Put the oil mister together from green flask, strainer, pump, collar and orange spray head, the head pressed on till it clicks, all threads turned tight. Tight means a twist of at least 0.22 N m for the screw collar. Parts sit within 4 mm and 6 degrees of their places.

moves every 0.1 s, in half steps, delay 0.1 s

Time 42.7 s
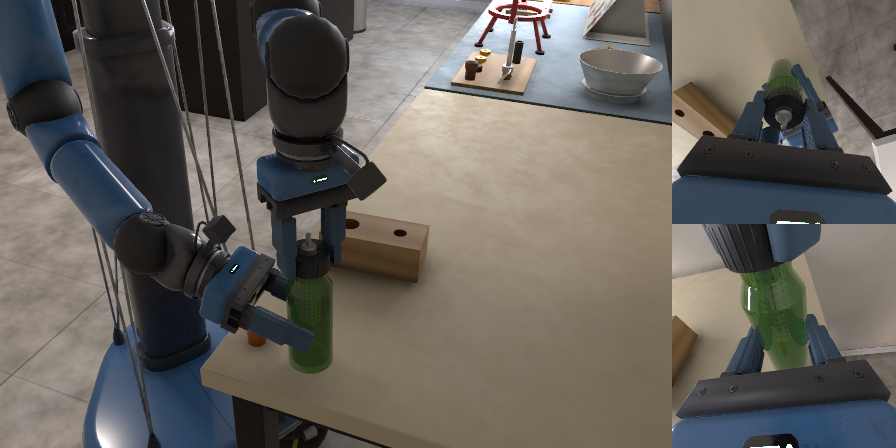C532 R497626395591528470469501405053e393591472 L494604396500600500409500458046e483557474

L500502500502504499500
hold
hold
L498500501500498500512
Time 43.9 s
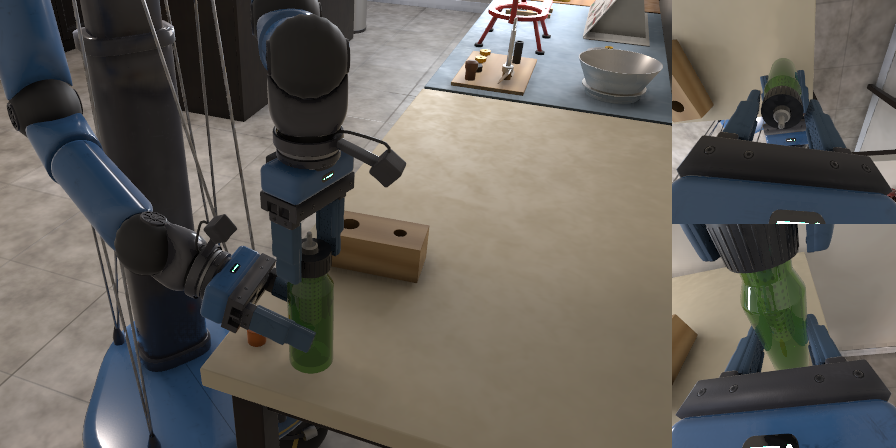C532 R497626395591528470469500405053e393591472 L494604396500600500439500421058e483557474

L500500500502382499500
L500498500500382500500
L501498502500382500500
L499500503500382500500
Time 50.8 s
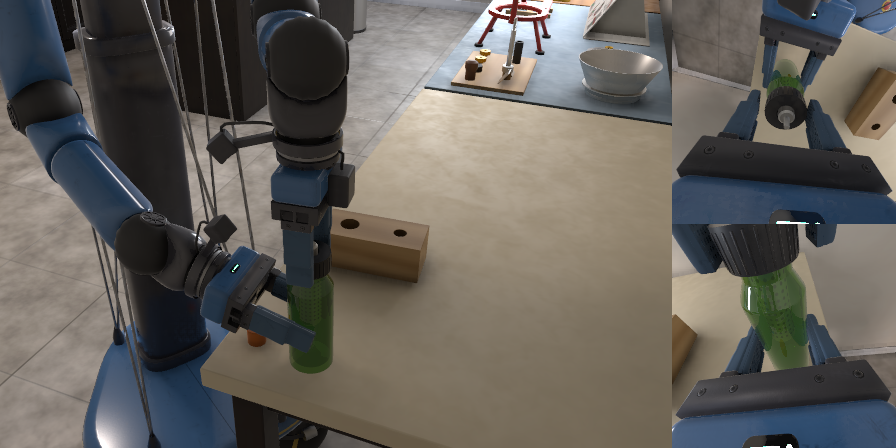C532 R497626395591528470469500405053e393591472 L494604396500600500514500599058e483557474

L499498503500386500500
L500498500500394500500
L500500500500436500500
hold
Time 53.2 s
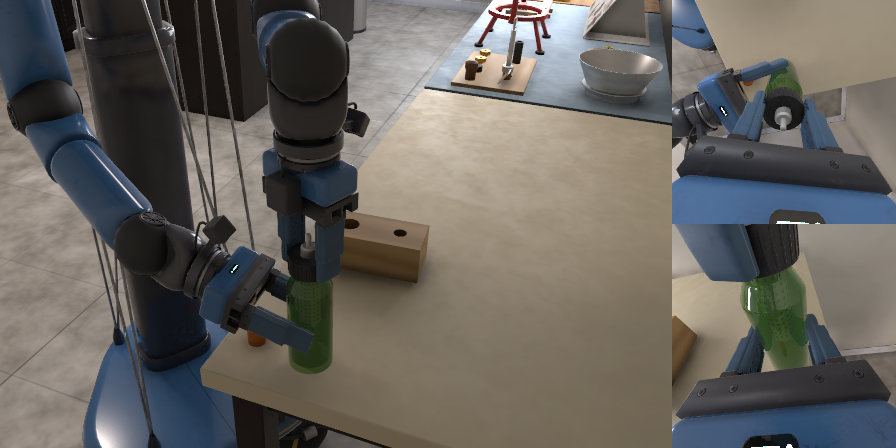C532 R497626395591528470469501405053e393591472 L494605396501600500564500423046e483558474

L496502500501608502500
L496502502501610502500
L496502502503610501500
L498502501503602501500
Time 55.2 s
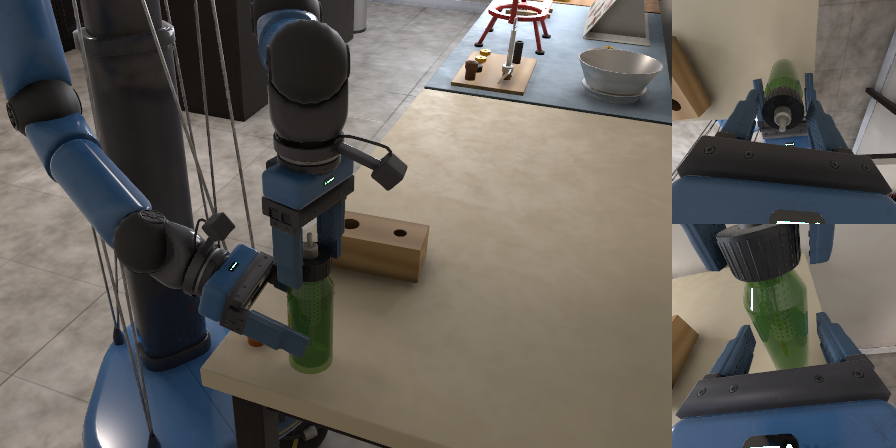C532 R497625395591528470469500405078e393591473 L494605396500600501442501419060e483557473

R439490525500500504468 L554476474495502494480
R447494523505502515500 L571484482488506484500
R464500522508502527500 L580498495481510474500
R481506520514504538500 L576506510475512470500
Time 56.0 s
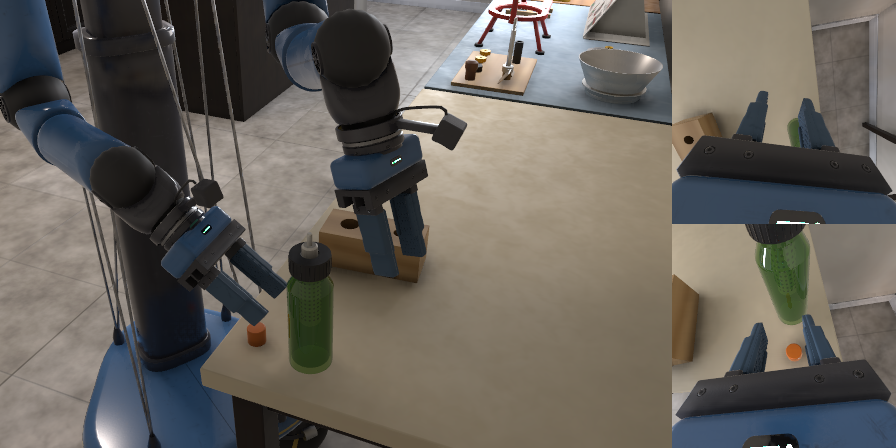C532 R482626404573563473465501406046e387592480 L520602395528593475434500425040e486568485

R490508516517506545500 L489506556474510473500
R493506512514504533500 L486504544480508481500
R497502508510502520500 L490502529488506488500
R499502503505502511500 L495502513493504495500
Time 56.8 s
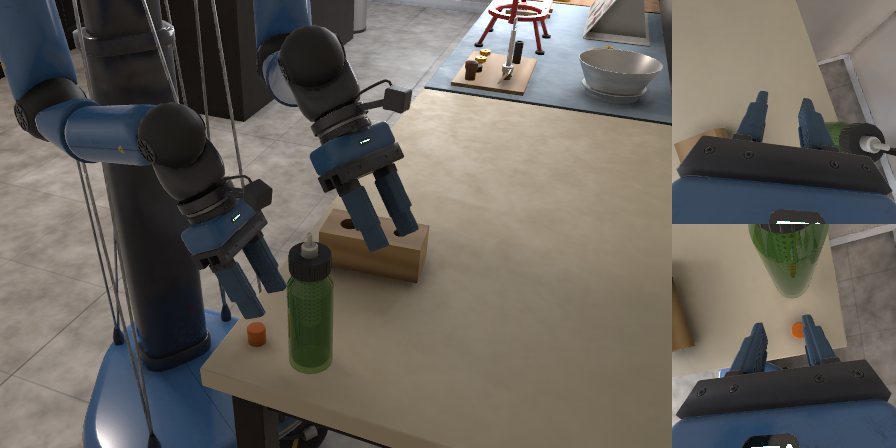C532 R480628407544588481460500408046e396591472 L519604408543577453426500432040e479585510

R497500495499502498500
R494504487
R491508482500504500500
R492516484498504501500
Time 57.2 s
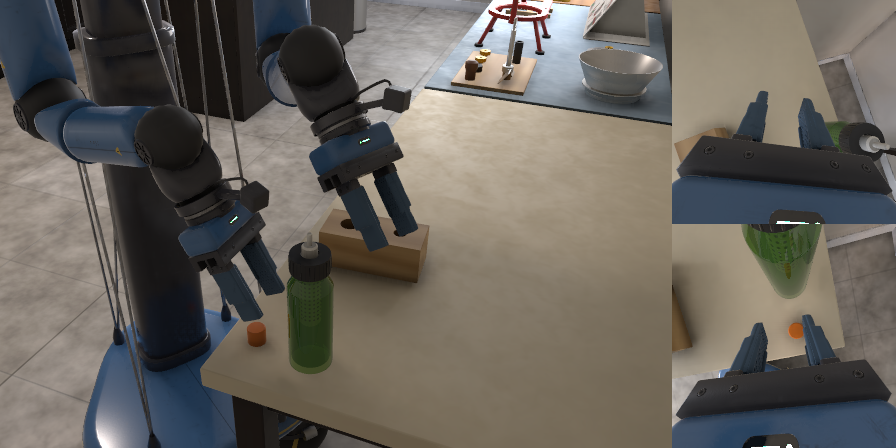C532 R479628406545587481460500409046e396591472 L519604408543577453427500432040e479585510

R494524487
R497532493500502500500
R499532498
R500526500
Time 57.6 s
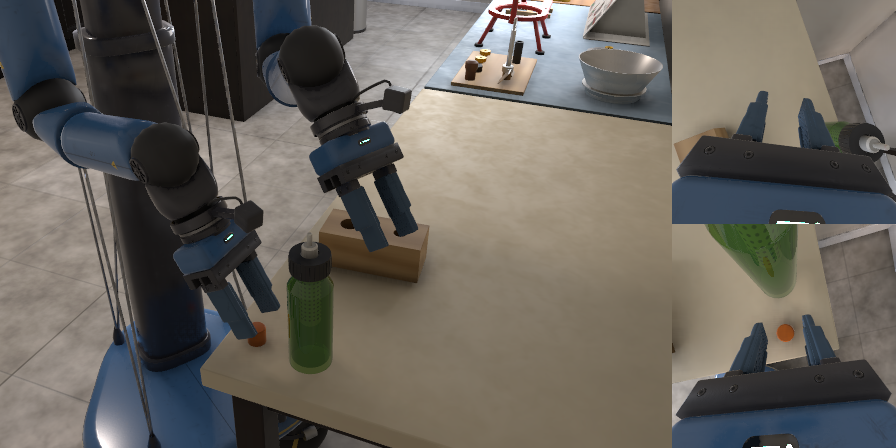C532 R478632403544587479458500409046e396591471 L519604408543577453427500432040e479585510

R501518502499500498460
R501510502499500498460
R498504501500498500460
hold
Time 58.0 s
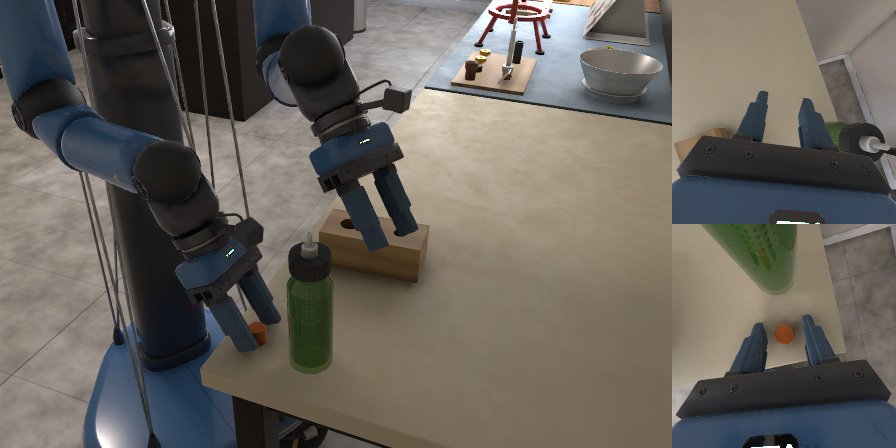C532 R478638403545587479457500410046e395591472 L519604408543577453427500432040e479585510

R500498500
R500498500500500500468
hold
hold
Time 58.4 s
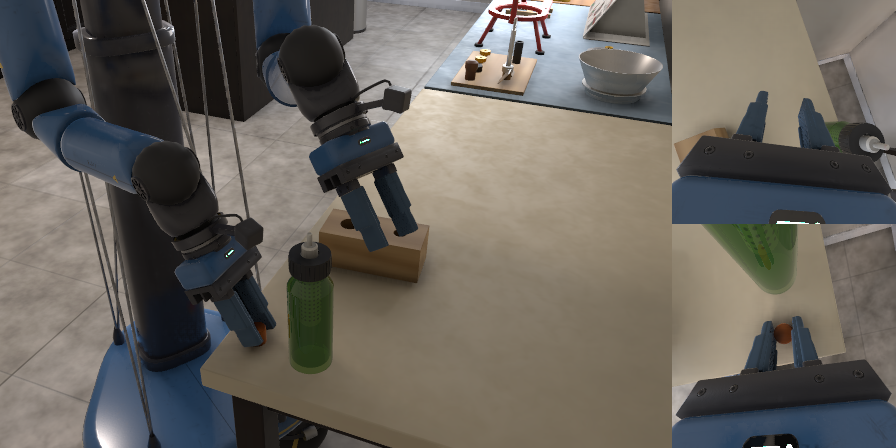C532 R478638403545587479458500409023e395591472 L519604408543577453427500432040e479585510

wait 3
R500496500
R500492500
R500484500
R501474502 L498500501499500498540
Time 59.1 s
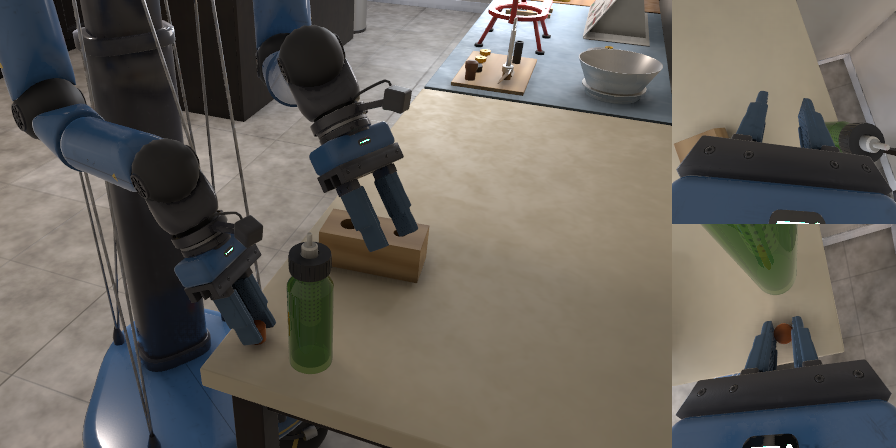C532 R478637403545587479458500409023e395591472 L519604408543577453427500432040e479585510

R504448500 L493504508496502497500
R505422497 L484510517492504493500
R505402497 L468522531485508487500
R507392497 L455532541478512482500
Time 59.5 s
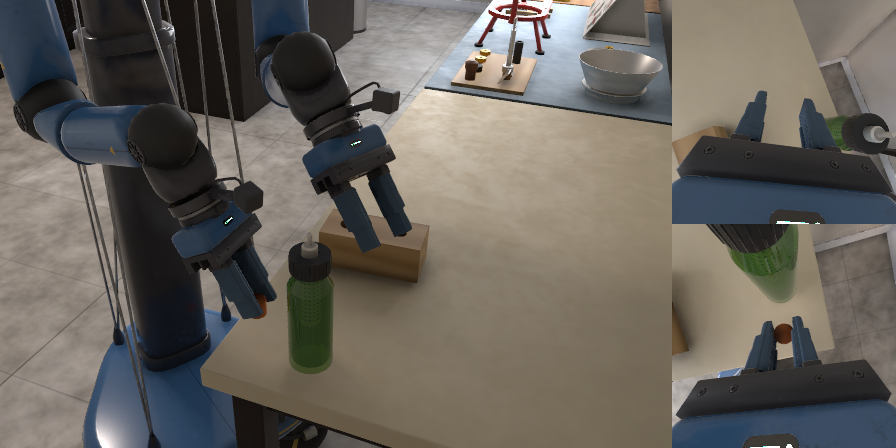C532 R479624403545587479458500409023e397591471 L516605410545573449425500434050e478586514

R512394497500498500500 L447536537474512479500
R515400495 L440538522473514480500
R518414491 L438540501470516479500
R523428487 L440540480471516481500
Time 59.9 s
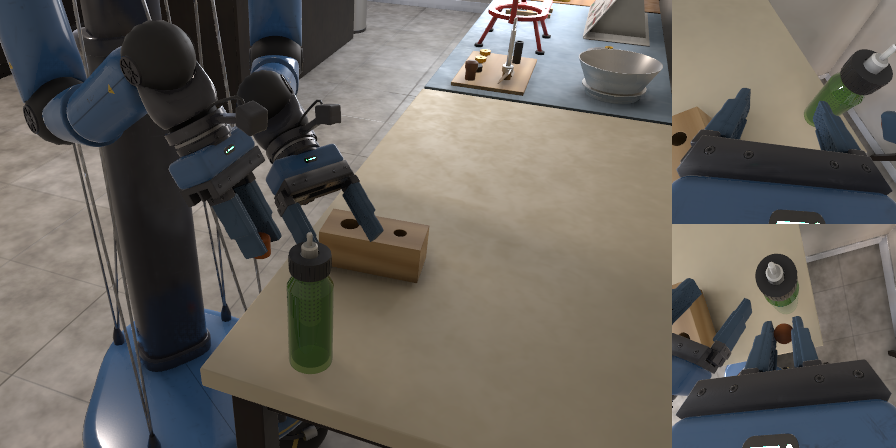C532 R481601402545587479459500409023e403588464 L504613416549554432419500442080e473591534

R528442484 L439538460472514483500
R531456485 L444534452473514484500
R523472489 L457526461481512489500
R514482493 L473516475488508494500
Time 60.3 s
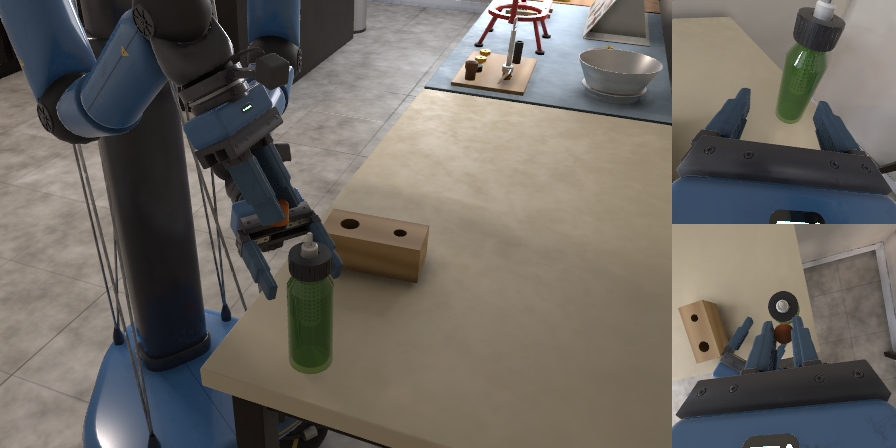C532 R487590399545587480459500409023e412584457 L493621409547534419414500450080e472592536

R506490499 L486506489
L496500497497500499500
hold
hold
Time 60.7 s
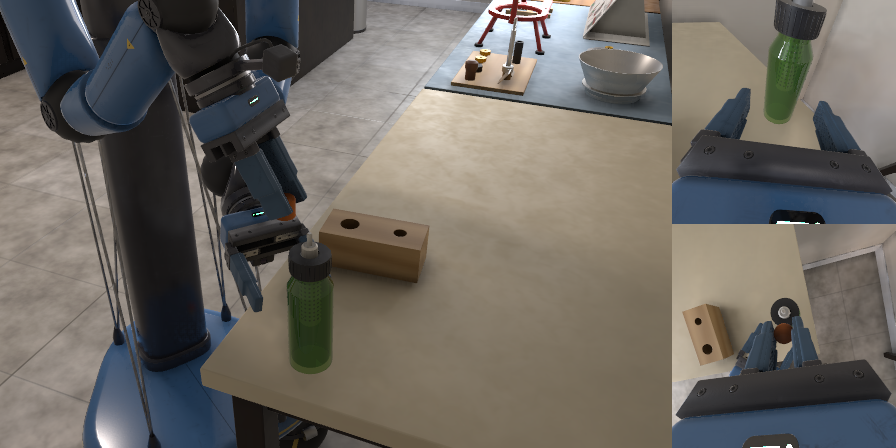C532 R489588399545587480459500409023e414583455 L489623406546528415412500452080e471591533

hold
hold
R500500500
R500500500 L503498501
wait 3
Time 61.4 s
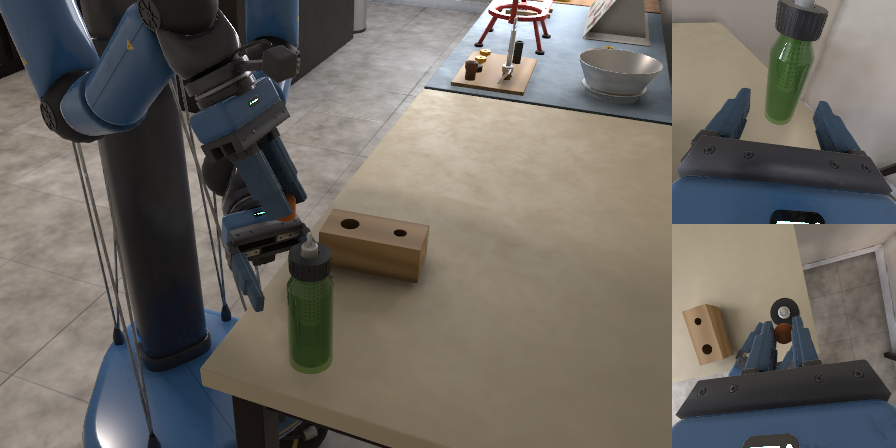C532 R489588399545587480459500409023e414583455 L489623406546528415412500452080e471591533

L504502494
R500500500 L507506483
L514510469
L520512459
L522510458
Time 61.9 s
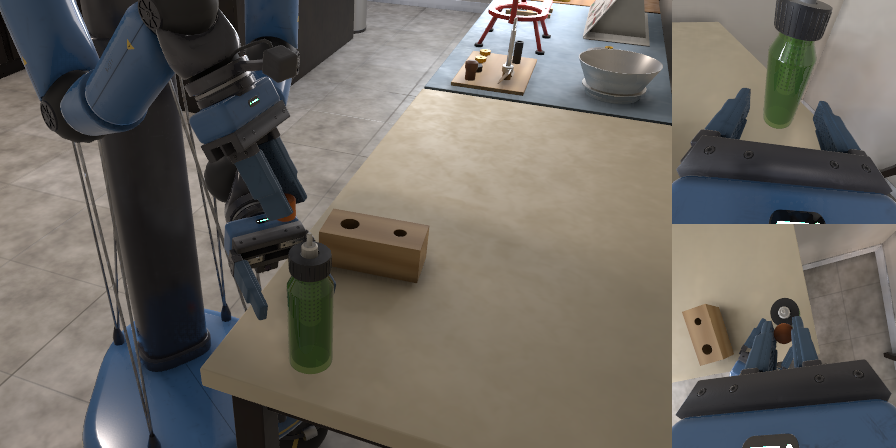C532 R489588399545587480459500409023e414583455 L491624402546528415412500452080e471591529

L518508465500500500460
L512504474500502500460
L507500483500500500460
hold
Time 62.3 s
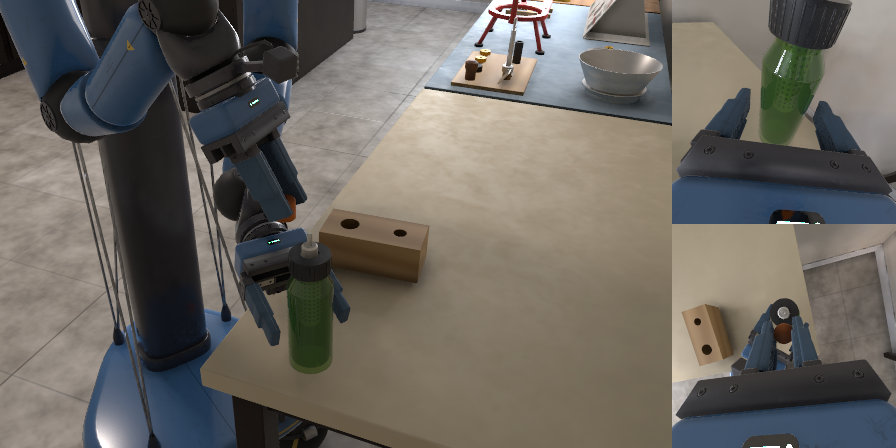C532 R489588398545587480459500409023e414583455 L495626394545528415412500453080e472589521

L501498497500500500460
L500500500500500500460
L500500500500500500490
L500500500500500500490
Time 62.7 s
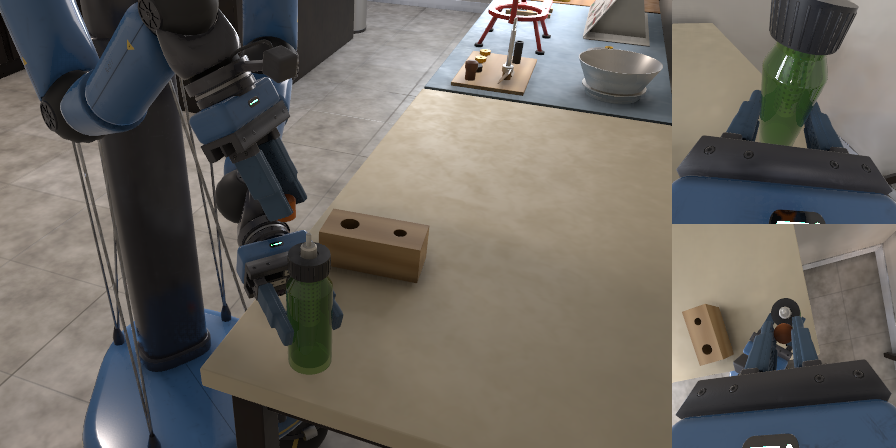C532 R489588398545587480459500409023e414583455 L496626393546528415412500452053e472589520

L500498500500500500490
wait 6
L498498501
hold
hold
hold
R507500497
R518502491
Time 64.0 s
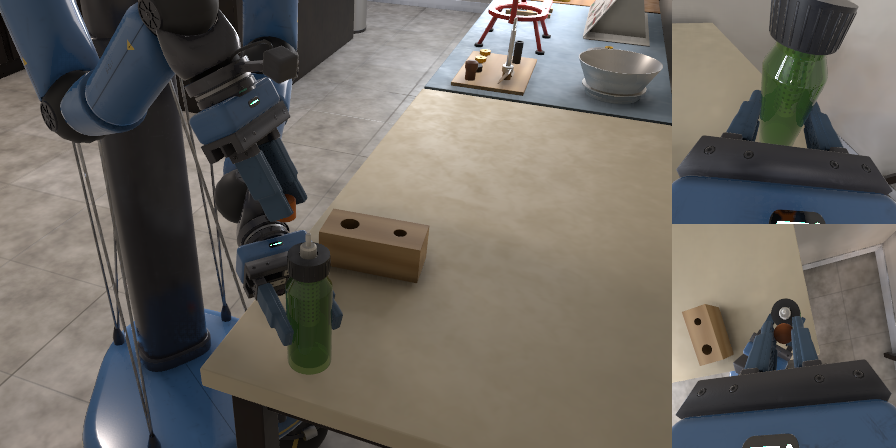C532 R489588398545587480459500409023e414583455 L495626393546528415412500452053e472589520

R527506487
R529510486
R520516490
R509518496
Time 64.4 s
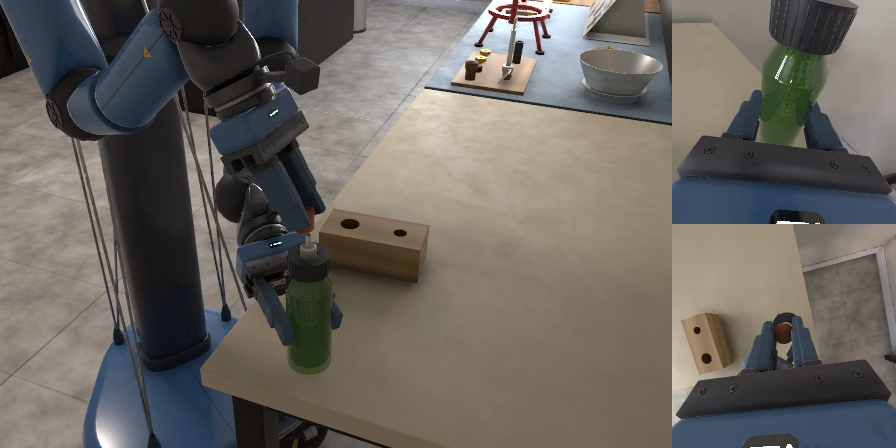C532 R494590395545587480459500409023e417581453 L495626393546528415412500452053e472589520

R502520499
R498520501
R498524501
R498524501
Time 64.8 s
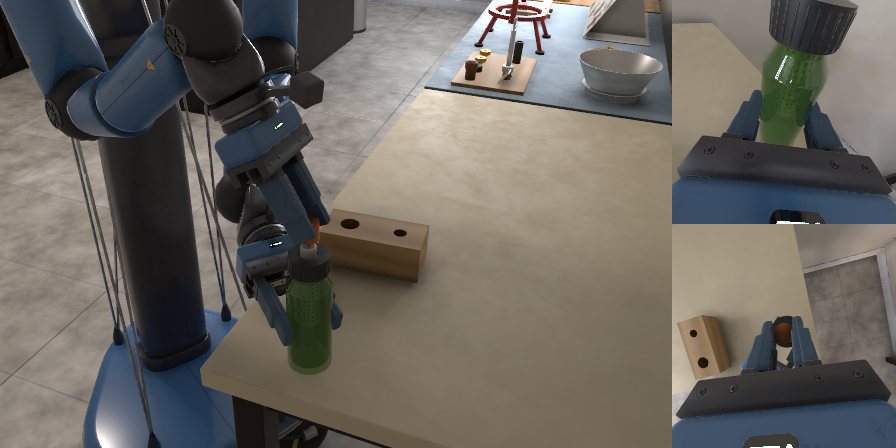C532 R495593395546587479459500409023e417582454 L496626393546528415412500452053e472588519

R498518501
R500504500
R498498501
R498494501
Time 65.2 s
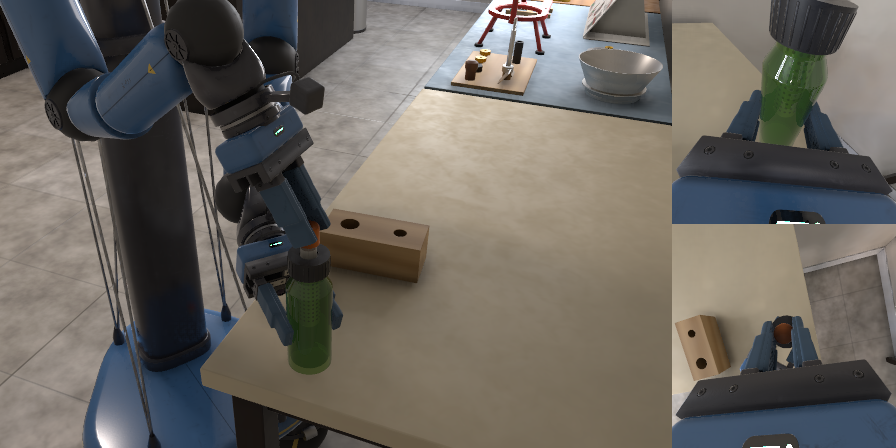C532 R495594395545587480459500409023e416582454 L496626393546528416412500452053e472589520

hold
hold
hold
R500498500
R500502500498500501519 L500500500500500500525
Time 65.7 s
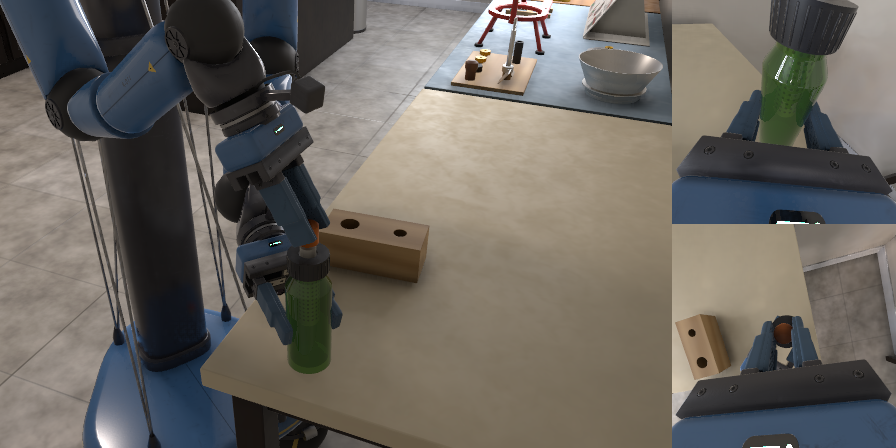C532 R495594395545587480459500409023e416582454 L495626393546528415412500452053e472589520

hold
hold
hold
hold
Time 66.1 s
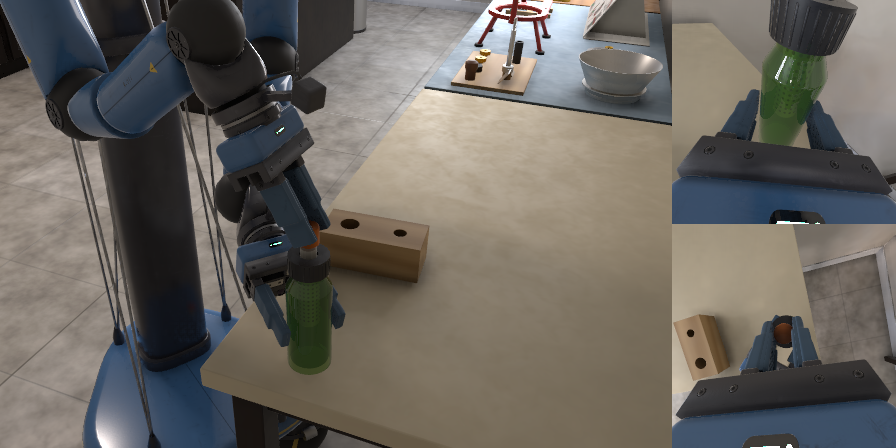C532 R495594395545587479459499409023e416582454 L495626393546528415412500452060e472589520

hold
L499500503
R496494502 L495498509
R491486504 L490494520
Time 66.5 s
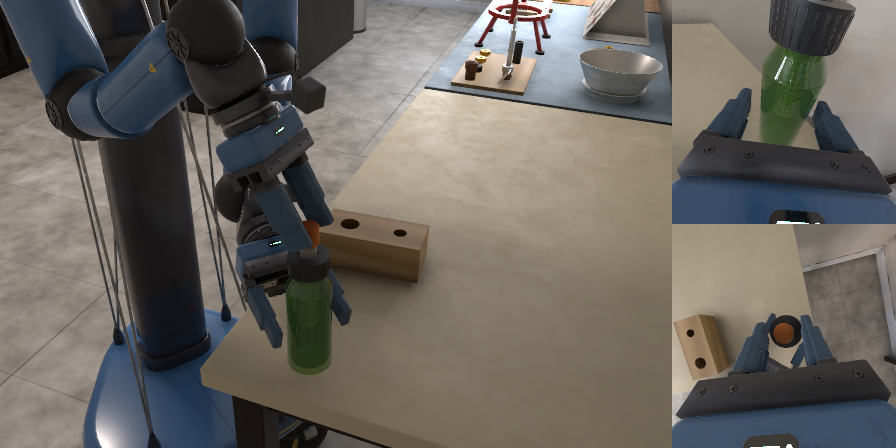C532 R495594395545587479459499409042e416582454 L495626393546528415412500452078e472589520

R484474508 L482490535
R476462514 L473486551
R465456519 L468482562
R453456522 L465482566
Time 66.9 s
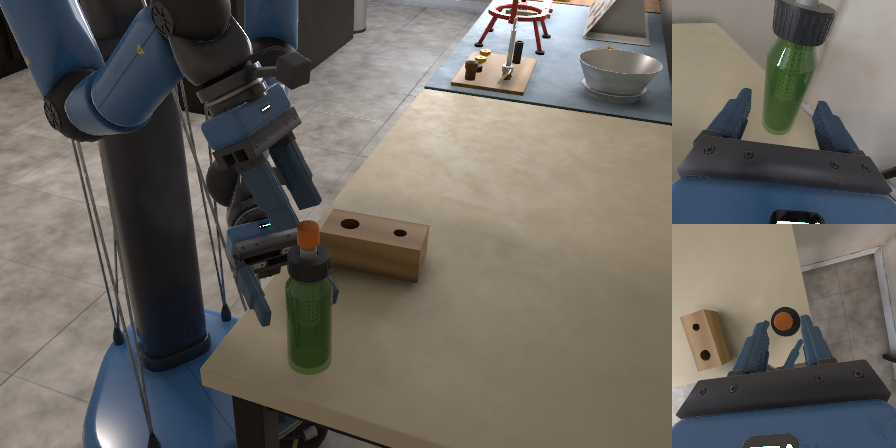C532 R491588397545587479459499409042e416582454 L491623402546528415412500452078e471591528

R447460523 L469484559
R450464522 L473486551
R464474517 L481490534
R478486510 L489494519
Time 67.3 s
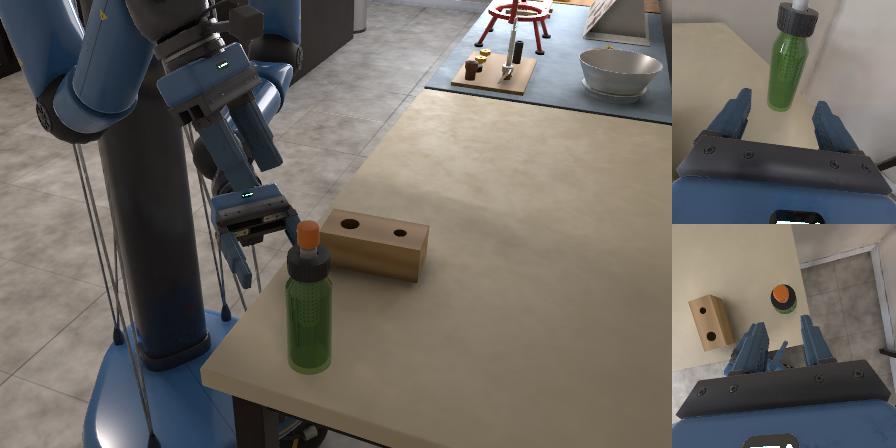C532 R480579402545587479459499409042e413584455 L484620414546528415412500453078e472592541

R490494503 L495496509
hold
hold
hold
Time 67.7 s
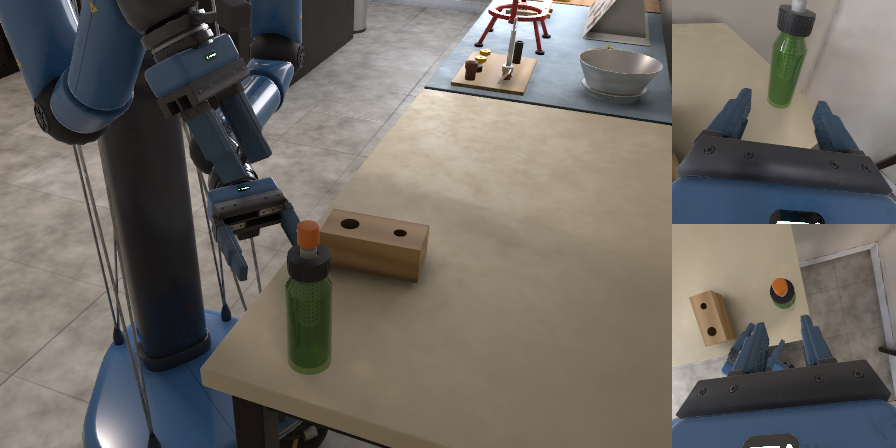C532 R478578403545587479459499409042e412584455 L483619416546528415412500453078e472592543

L500500500
hold
hold
hold
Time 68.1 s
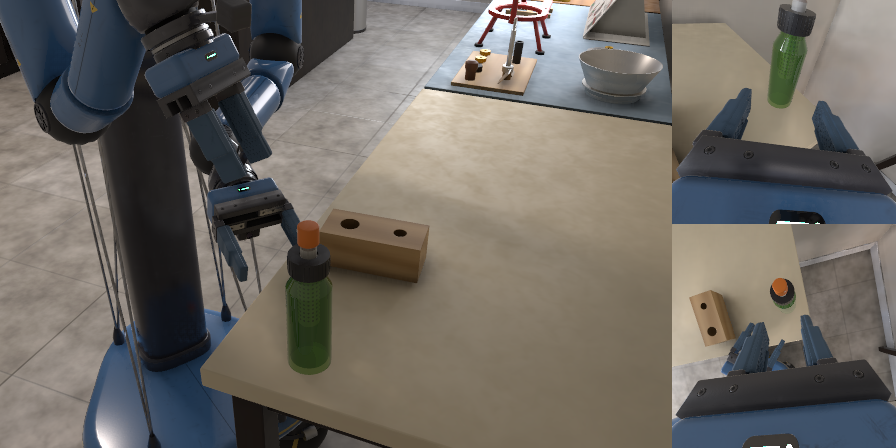C532 R478578403545587479459499409042e412584455 L483619416546527415412500452078e472592543

hold
hold
hold
hold
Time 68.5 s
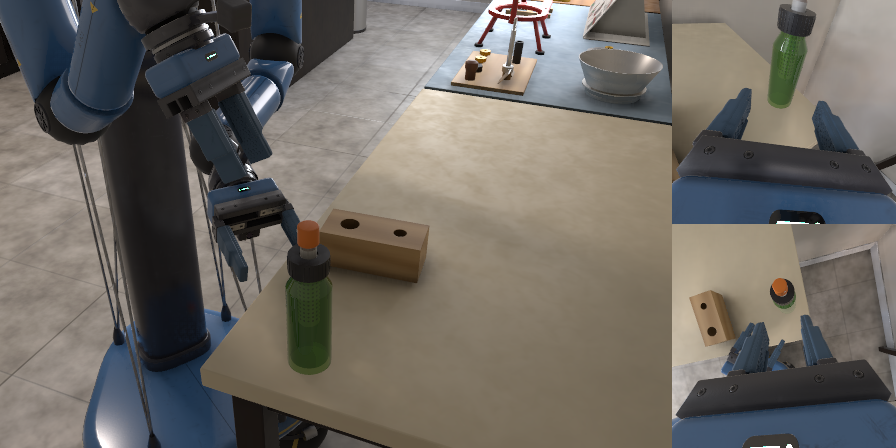C532 R478578403545587479459499409042e412584455 L483620416546527415412500452078e472592543

done
